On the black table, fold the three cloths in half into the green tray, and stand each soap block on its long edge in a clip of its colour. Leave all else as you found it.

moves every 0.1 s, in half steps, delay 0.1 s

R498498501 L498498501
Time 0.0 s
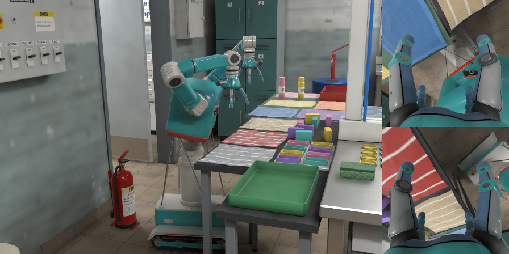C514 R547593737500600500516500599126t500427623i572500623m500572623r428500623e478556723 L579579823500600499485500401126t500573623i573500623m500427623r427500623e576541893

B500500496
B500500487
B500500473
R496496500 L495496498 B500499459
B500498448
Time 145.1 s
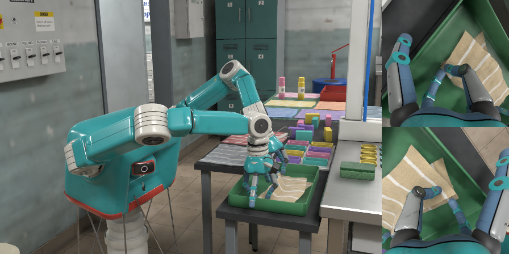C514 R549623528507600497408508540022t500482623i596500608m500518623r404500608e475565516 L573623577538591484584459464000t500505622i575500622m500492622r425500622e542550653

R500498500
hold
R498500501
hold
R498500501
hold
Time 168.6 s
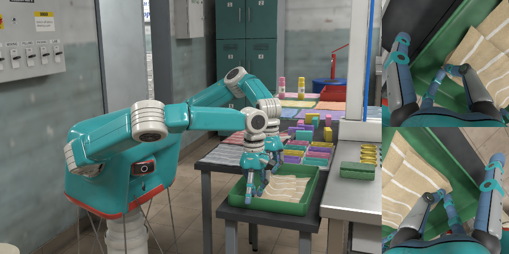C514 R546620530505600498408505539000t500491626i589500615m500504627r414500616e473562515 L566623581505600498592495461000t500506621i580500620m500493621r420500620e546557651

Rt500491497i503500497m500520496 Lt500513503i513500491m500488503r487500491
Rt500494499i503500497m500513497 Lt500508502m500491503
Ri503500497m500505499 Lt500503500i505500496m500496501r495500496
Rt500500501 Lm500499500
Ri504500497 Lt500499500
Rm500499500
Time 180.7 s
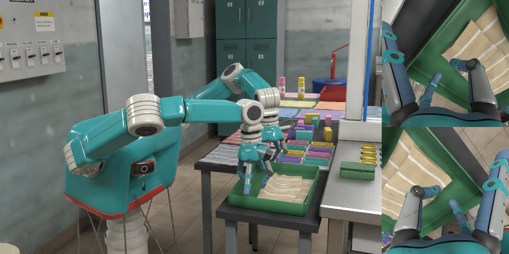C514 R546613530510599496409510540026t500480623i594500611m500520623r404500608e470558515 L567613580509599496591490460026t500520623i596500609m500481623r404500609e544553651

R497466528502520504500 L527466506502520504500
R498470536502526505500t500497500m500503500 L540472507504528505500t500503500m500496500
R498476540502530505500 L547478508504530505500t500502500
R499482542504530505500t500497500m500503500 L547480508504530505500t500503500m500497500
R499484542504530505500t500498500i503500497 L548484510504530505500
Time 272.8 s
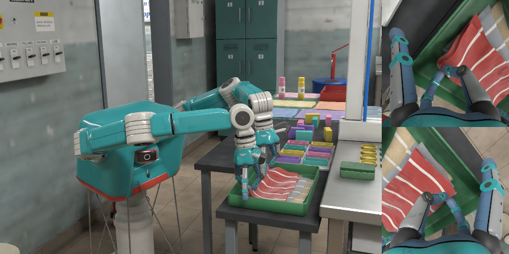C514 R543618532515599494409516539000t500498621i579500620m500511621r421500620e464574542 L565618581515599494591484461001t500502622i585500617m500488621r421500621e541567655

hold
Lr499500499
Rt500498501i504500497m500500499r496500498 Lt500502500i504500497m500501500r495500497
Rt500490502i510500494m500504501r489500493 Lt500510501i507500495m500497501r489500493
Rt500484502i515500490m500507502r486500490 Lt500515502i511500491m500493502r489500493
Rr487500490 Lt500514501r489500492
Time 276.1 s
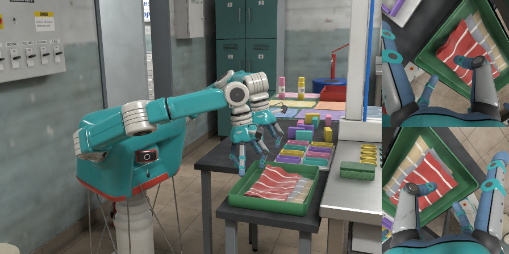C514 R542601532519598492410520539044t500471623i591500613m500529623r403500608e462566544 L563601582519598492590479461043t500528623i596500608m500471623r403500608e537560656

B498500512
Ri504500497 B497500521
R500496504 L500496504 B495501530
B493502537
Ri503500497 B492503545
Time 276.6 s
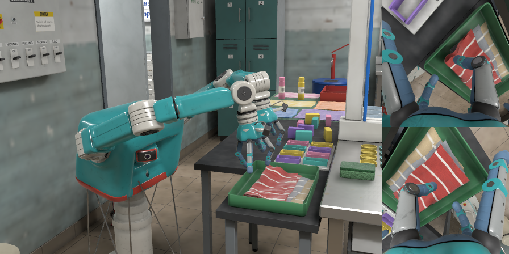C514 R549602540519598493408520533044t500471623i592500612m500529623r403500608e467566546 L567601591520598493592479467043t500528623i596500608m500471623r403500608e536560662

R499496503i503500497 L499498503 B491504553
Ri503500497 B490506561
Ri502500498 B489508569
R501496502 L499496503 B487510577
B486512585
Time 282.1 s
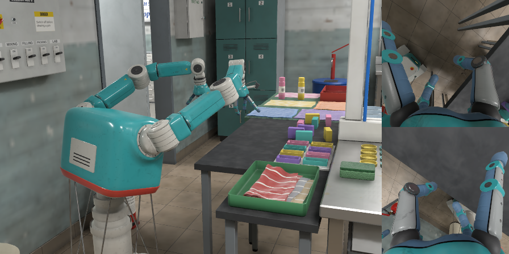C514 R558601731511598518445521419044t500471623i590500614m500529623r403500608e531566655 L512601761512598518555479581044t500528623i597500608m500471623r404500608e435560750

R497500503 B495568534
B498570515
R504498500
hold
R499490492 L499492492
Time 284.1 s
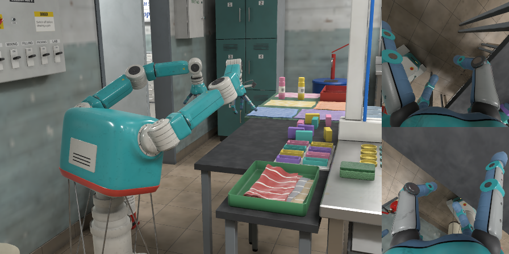C514 R556601735511598518448521417044t500471623i590500614m500529623r404500608e531566659 L510601764511598518552479583044t500528623i597500608m500471623r404500608e432560750

hold
hold
hold
hold
hold
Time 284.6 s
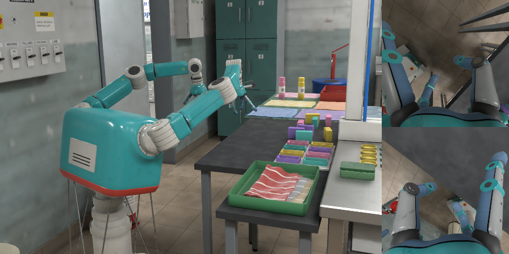C514 R555601735511598517448521417044t500471623i590500614m500529623r404500608e531566658 L509601764511598517552479583044t500528623i597500608m500471623r404500608e432560750

hold
hold
hold
hold
B503500501
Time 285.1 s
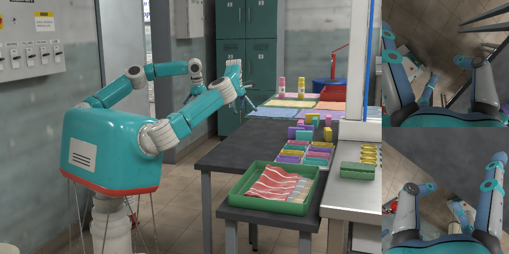C514 R556601735511598517448521417044t500471623i590500614m500529623r404500608e531566658 L509601764511598517552479583044t500528623i597500608m500471623r404500608e432560750

B510500504
B517500507
B524501507
B532501507
B540502506
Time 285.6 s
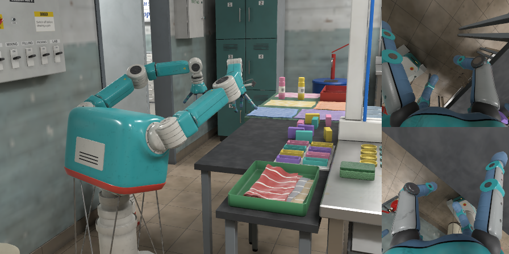C514 R557601748510598518452521415044t500471623i590500614m500529623r404500608e535566668 L510601775510598518548479585044t500528623i597500608m500471623r404500608e433560756

B546502508
B551503509
B556503510
B561504511
B565504512
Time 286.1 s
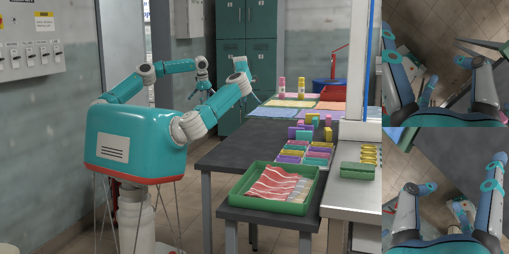C514 R567601781508598519460521411044t500471623i590500614m500529623r404500608e551566698 L517601803509598519540479589044t500528623i597500608m500471623r404500608e442560776

B568505512
B569505512
B570506511
B571506510
B570506509
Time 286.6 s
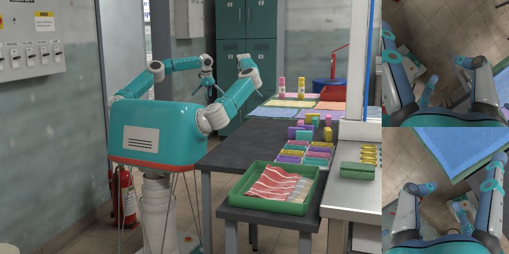C514 R575601828506598520471521407044t500471623i590500614m500529623r404500608e569566742 L523601844506598520529479593044t500528623i597500608m500471623r404500608e451560807

B567506508
B565507507
B562507504
B557507502
B552507500
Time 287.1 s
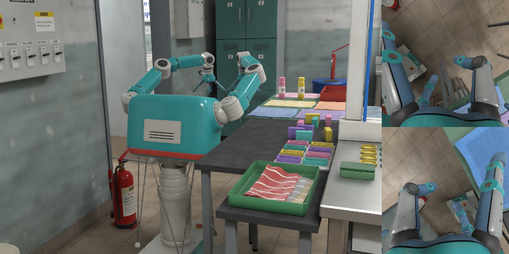C514 R578601872504598520482520404044t500471623i590500614m500529623r404500608e582566787 L524601882504598520518479596044t500528623i597500608m500471623r404500608e457560838

B547508498
B541508495
B534508492
B527508489
B519509486
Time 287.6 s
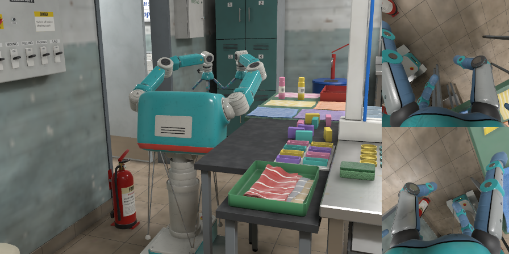C514 R577601900502598520488520403044t500471623i590500614m500529623r404500608e588566817 L523601906503598520512479597044t500528623i597500608m500471623r404500608e459560858

B512509483
hold
hold
hold
hold
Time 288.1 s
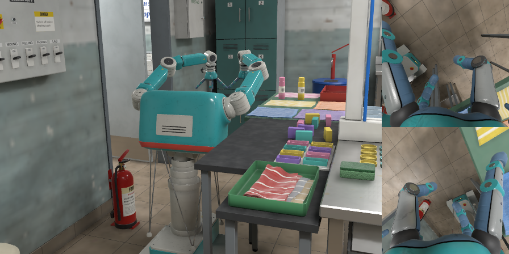C514 R583601900503598520485521403044t500471623i590500614m500529623r404500608e591566820 L529601908503598521514479597044t500528623i597500608m500471623r404500608e463560864

hold
hold
hold
hold
B500500500
B501500497
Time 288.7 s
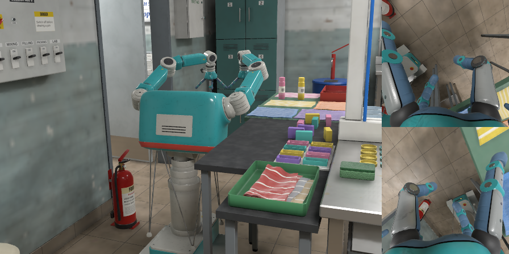C514 R582601901503598520486520403044t500471623i590500614m500529623r404500608e591566820 L528601908503598521514479597044t500528623i597500608m500471623r404500608e463560864

B502500490
B503500480
R503496497 B504499470
L501496497 B506498462
R501498497 B507497455
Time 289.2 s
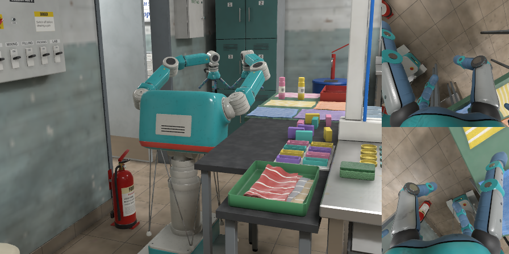C514 R589601897504598520481521404044t500471623i590500614m500529623r404500608e593566816 L535601907504598520519479596044t500528623i597500608m500471623r404500608e468560867

L502500499 B508495449
R501498497 B510493444
L501496497 B511490442
B512488441
B513485442
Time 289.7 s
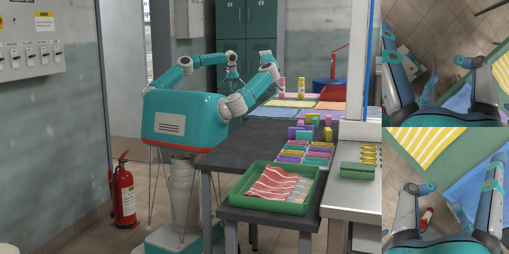C514 R617601875509598519459521411044t500471623i590500614m500529623r404500608e603566796 L567601898509598519540479589044t500528623i597500608m500471623r404500608e493560873

B513481443
R500498500 L502498499 B514478444
B516475444
B517472443
R502498499 B517470443
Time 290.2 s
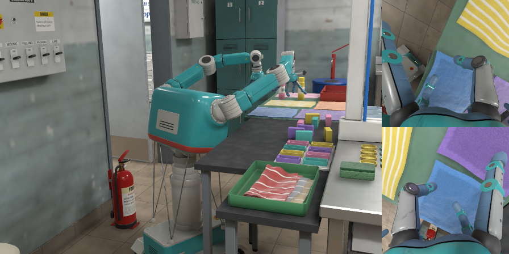C514 R645601839514598516435521427044t500471623i590500614m500529623r404500608e608566768 L604601875514598516565479573044t500528623i597500608m500471623r404500608e526560874

B517467447
B516464450
B515461453
B514459459
B513456465
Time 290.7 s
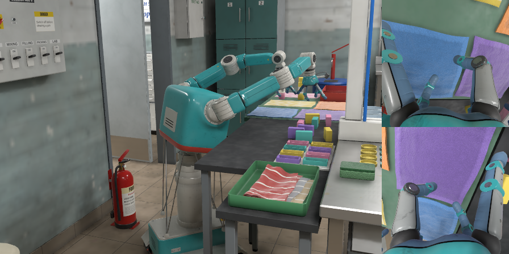C514 R663601800517598511417521448044t500471623i590500614m500529623r404500608e607566742 L634601846518598511583479552044t500528623i597500608m500471623r404500608e559560867

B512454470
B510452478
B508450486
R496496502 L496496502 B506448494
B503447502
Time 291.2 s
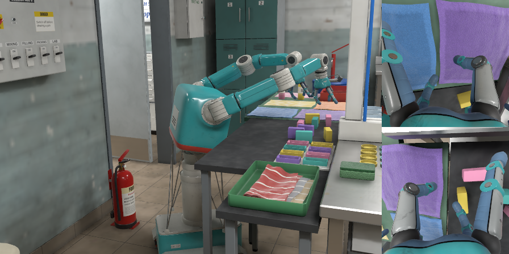C514 R670601773519598508409520465044t500471623i590500614m500529623r404500608e604566726 L650602824519598507591479535044t500528623i597500608m500471623r404500608e579560858

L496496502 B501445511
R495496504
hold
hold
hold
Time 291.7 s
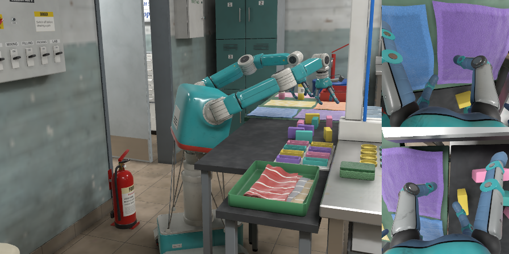C514 R671601775519598508409521463044t500471623i590500614m500529623r404500608e606566727 L651601826519598508591479537044t500528623i597500608m500471623r404500608e580560860

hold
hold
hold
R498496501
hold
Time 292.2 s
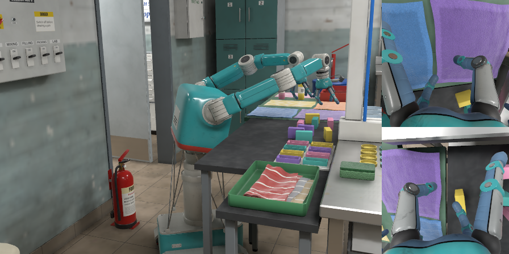C514 R671601772519598507409521465044t500471623i590500614m500529623r404500608e605566725 L651601823519598507591479535044t500528623i597500608m500471623r404500608e581560858

hold
Rt500498501i507500494m500502501r501500501 B500500499
Rt500489504i502500499m500511504r506500505
R499496494t500476504i492500505m500527504r514500510 L498496495
R499500487500502500500t500465501i483500510m500537500r520500513 L502500490500502500500
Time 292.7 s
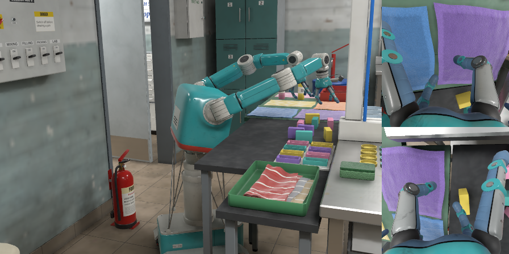C514 R671601774519598507409521464049t500468624i592500612m500531624r405500609e606566727 L651601825520598507591479536044t500528623i597500608m500471623r404500608e581560859

R495494498t500467497i482500510m500534497r519500511 L497494497
R496494506500500500500t500478496i488500506r512500506 L498496505500500500500
R501498506500498500500 L498498505500498500500
L497498503
hold
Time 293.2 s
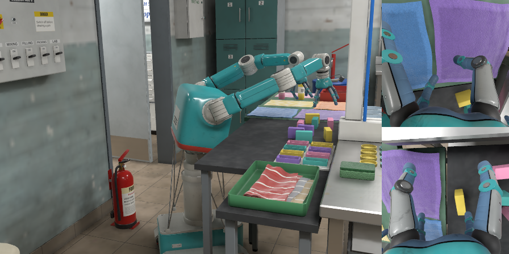C514 R671601772519598507408520465126t500428624i574500623m500571624r426500623e605566726 L652602823519598507592479535044t500528623i597500608m500471623r404500608e581560858

R497496497500502500500i498500500m500500499r501500500
R491496489501506502500t500501500
R483494477501512502500t500502500i498500501m500498500r503500501
R474492461499518503500t500506502i492500503m500492503r508500503
R470492452500522504500t500504500i495500500m500495500r505500500
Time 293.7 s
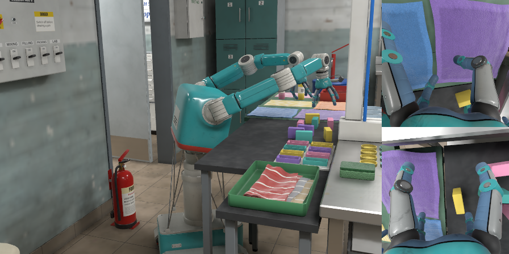C514 R669601770519598507407520470126t500428624i571500623m500571623r428500623e604566722 L651601823520598507591479535044t500528623i597500608m500471623r404500608e581560859

R466490447500526504500t500503499i497500499
R465490445500526504500t500502498i500500498r501500498
R465490445498526505500t500502499i499500499m500499499r502500499
R468492446498526505500t500503500i496500500m500496500r504500500
R466492447500526504500t500504500i496500500m500496500r504500500
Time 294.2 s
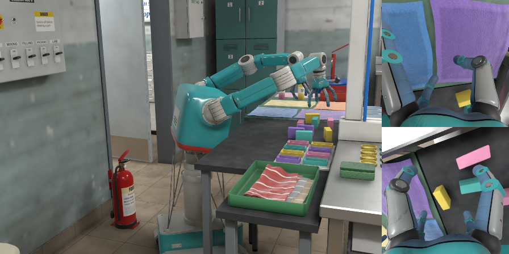C514 R661599756516599502402516492118t500434623i566500623m500566623r435500623e600562707 L651601823520598507591479535044t500528623i597500608m500471623r404500608e581560859

R465492445501526506500t500503501i495500501m500495501r505500501
R465492445501526506500t500501500i499500500m500499500r502500500
R467494445500526504500t500503500i496500500m500496500r504500500
R467494445500528504500
R466494443500528504500t500504500r504500500
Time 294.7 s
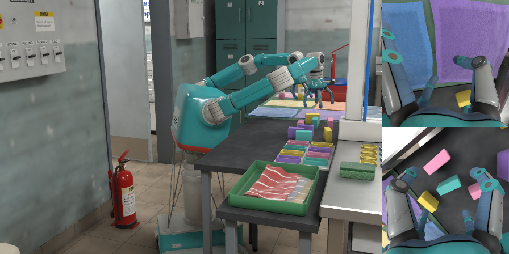C514 R652598741512599499402512516109t500438623i561500624m500561624r440500624e594561693 L651601823520598507591479535044t500528623i597500608m500471623r404500608e581560859

R466496443500526504500t500503500i496500500m500496500r504500500
R465500441502526504500t500509500r504500500
R465502441502528504500t500503500i496500500m500496500r504500500
R465502441502528504500t500508500i496500500m500496500r504500500
R465502441502528504500t500501500i496500500m500496500r504500500e462502458
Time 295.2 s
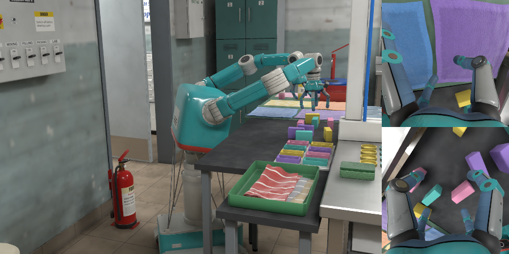C514 R643598725508600497409508541096t500446623i556500624m500555624r445500623e586562680 L651601823520598507591479535044t500528623i597500608m500471623r404500608e581560859

R466502438502528504500t500508500i496500500m500496500r504500500
R466502438502528504500t500501500i496500500m500496500r504500500
R466506438502530504500t500508500i496500500m500496500r504500500
R466508438502530504500t500505500i496500500m500496500r504500500
R466506436501528502500t500507500i491500500m500491500r504500500
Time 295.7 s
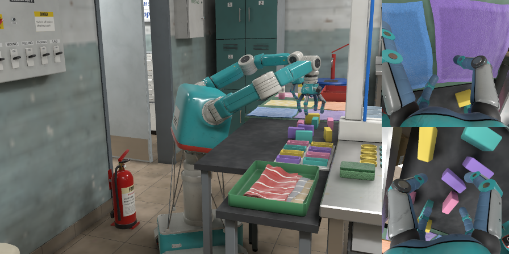C514 R634600709504600498423504564085t500452623i550500623m500550623r451500623e575564668 L651601823520598507591479535044t500528623i597500608m500471623r404500608e581560859

R466506436503528501500i496500500m500496500r505500500
R466506438503528503500t500504500i495500500m500495500r505500500
R468506442502526504500t500504500i495500500m500495500r505500500
R472506451501522502500t500504500r505500500
R478504459501518502500i495500500m500495500r505500500
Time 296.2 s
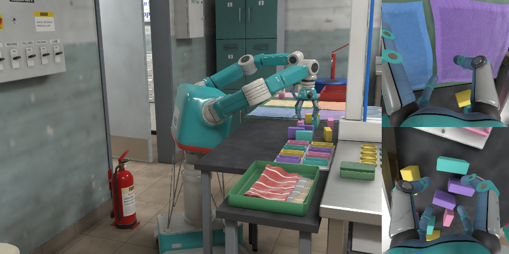C514 R625603692501600499443501582069t500460623i543500624m500543624r457500623e563569659 L651601823520598507591479535044t500528623i597500608m500471623r404500608e581560859

R484500468501514502500i499500500m500499500r501500500
R489500479500510500500t500505499i493500499m500493499r507500499
R493498490500506500500t500501500i497500500m500497500r503500500
R497498497t500504499i495500499m500494499r505500499
Rt500498500i501500500m500501500r499500500
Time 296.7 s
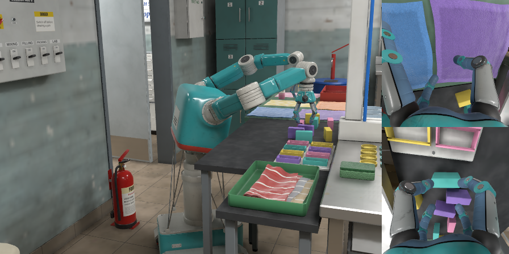C514 R621604685500600500453500588058t500465623i536500623m500536623r463500623e558572656 L651601823520598507591479535044t500528623i597500608m500471623r404500608e581560859

Ri501500500m500501500r499500500
hold
R497500499
R497504499
R497514499
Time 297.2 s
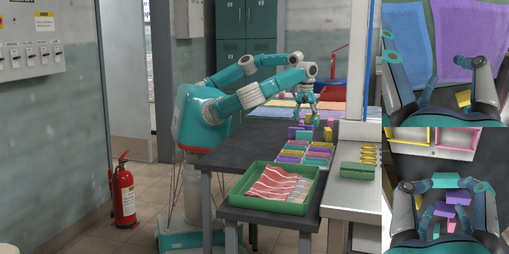C514 R621604685500600500453500588060t500463623i537500623m500536623r463500623e558572656 L651601823520598507591479535044t500528623i597500608m500471623r404500608e581560858

R497524499
R495530498
R495528498500502500500
R497524497
R497516499
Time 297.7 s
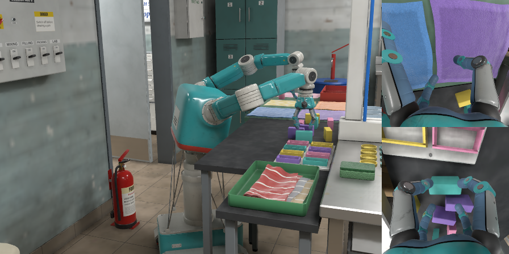C514 R620611684500600500453500589060t500463623i537500623m500536623r463500623e556573654 L651601823520598507591479535044t500528623i597500608m500471623r404500608e581560858

R497508499
hold
hold
hold
R498500501
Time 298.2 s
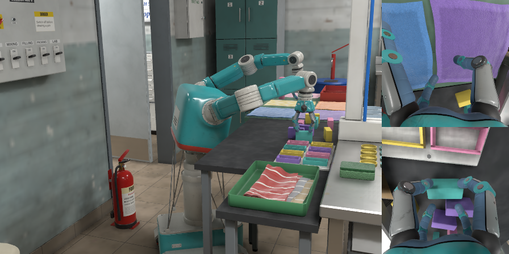C514 R620614684500600500454500589060t500463623i537500623m500536623r463500623e556574654 L651601823520598507591479535044t500528623i597500608m500471623r404500608e581560859

R498506501
R497512499
R499516498
R500518500
R498516501
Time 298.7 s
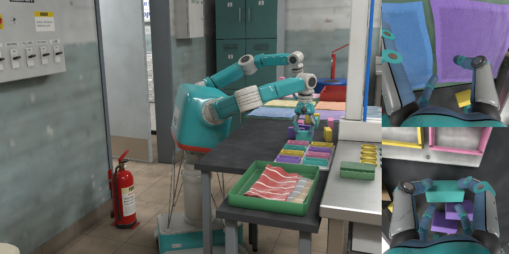C514 R620617684500600500454500589060t500463623i537500623m500536623r463500623e556574654 L651601823520598507591479535044t500528623i597500608m500471623r404500608e581560859

R497510499
R497506499
hold
hold
hold
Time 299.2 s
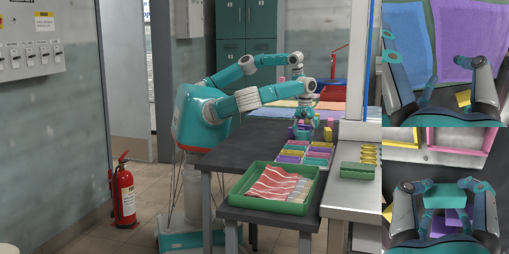C514 R620620684500600500454500589060t500463623i537500623m500536623r463500623e555575653 L651601823520598507591479535044t500528623i597500608m500471623r404500608e581560859

Rt500505500i495500500m500495500r505500500
hold
Ri495500500m500495500
Rt500504500i495500500m500495500r505500500
Rt500504500i495500500m500495500r505500500
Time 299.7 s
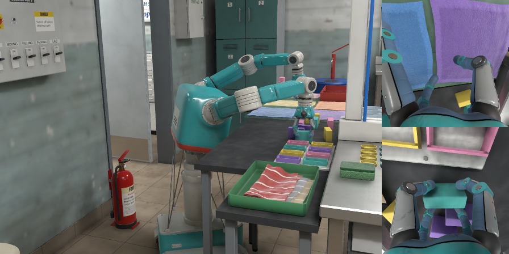C514 R620620684500600500454500589051t500468623i532500623m500532623r467500623e555575654 L651601823520598507591479535044t500528623i597500608m500471623r404500608e581560859

Rt500504500i495500500m500495500r505500500
Rt500504500i495500500m500495500r505500500
Rt500504500i495500500m500495500r505500500
Rt500504500i495500500m500495500r505500500
Rt500504500i500500499m500500499r500500499
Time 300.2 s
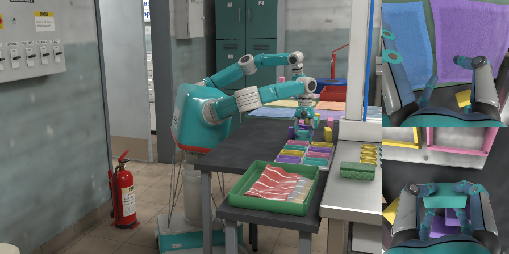C514 R620620684500600500454500589040t500473623i527500623m500527623r473500623e555575654 L651601823520598507591479535044t500528623i597500608m500471623r404500608e581560859

Rt500506498i489500496m500489496r511500496
Rt500519491i472500485m500471485r529500485
Rt500529482i459500471m500458470r541500471
Rt500524486i465500478m500464477r535500478
Rt500521488i468500481m500468480r532500481
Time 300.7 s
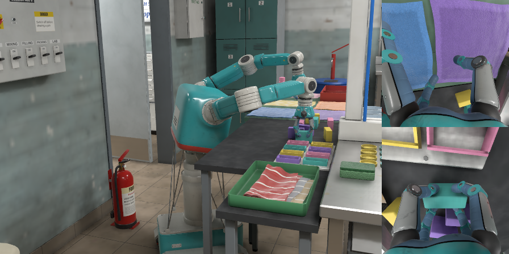C514 R620620684500600500454500589033t500477622i523500622m500524623r476500622e555575654 L651601823520598507591479535044t500528623i597500608m500471623r404500608e581560859

Rt500520489
hold
hold
R498488501
R500478500
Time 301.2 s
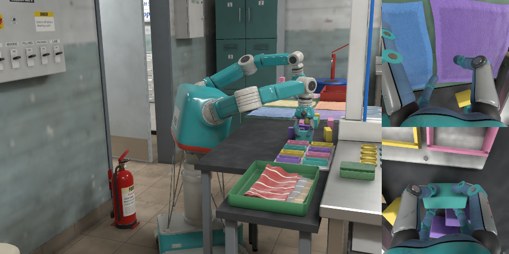C514 R620620684500600500454500589033t500477622i523500622m500524623r476500622e555575654 L651601823520598507591479535044t500528623i597500608m500471623r404500608e581560859

R500464500
R497452499
R493450490t500523487i465500477m500464476r535500477
R488456477500502500500t500526484i462500473m500461472r539500473
R479468457500504500500t500529481i459500468m500458467r541500468
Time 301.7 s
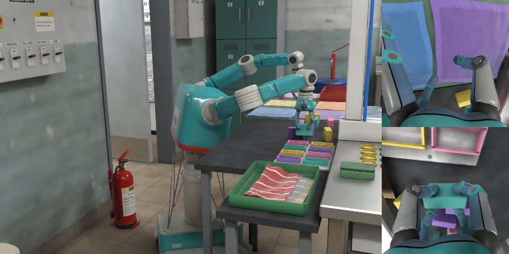C514 R620611683500600500454500589033t500477622i523500622m500524623r476500622e556574654 L651601823520598507591479535044t500528623i597500608m500471623r404500608e581560859

R471478443500504500500
R466486432500504500500
R465492430499506498500
R464496428499506498500
R464496428500504500500e462522488
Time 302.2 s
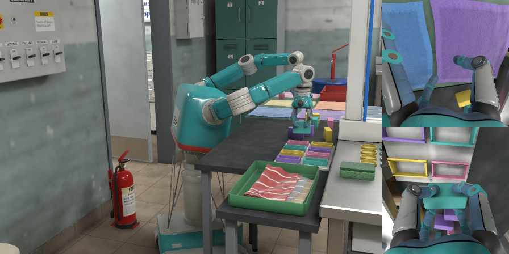C514 R612606668500600500457500590032t500478622i523500622m500524623r476500622e546577651 L651601823520598507591479535044t500528623i597500608m500471623r404500608e581560859

R467496434500504500500
R470496441500504500500
R473496448498504501500
R481496460
R486498473500502500500
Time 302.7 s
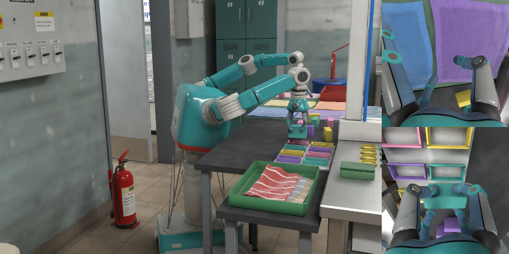C514 R604606651500600500461500592032t500478622i523500622m500524623r476500622e537581649 L651601823520598507591479535044t500528623i597500608m500471623r404500608e581560859

R491498484500502500500
R494496492
hold
hold
hold
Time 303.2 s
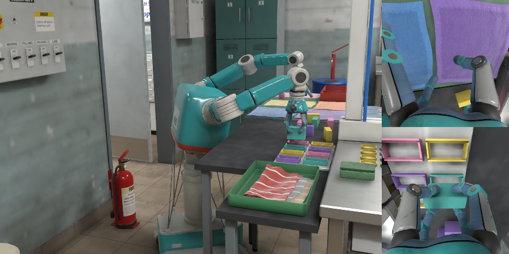C514 R602606647500600500462500593032t500478622i523500622m500524623r476500622e536582648 L651601823520598507591479535044t500528623i597500608m500471623r404500608e581560859

R498502501
R498506501t500528482i459501469r541501468
R496512502i459501469r541501468
R495518504500502500500i459501469r541501468
R495520504i459501469r541501468
